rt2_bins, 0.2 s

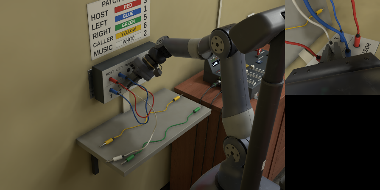R 565 96 195, 32 68 -66, -5 70 71, 13. Camera -412 912 953, 62 -58 -53, -68 -73 0

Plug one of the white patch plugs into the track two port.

0 128 128 128 128 128 128 191
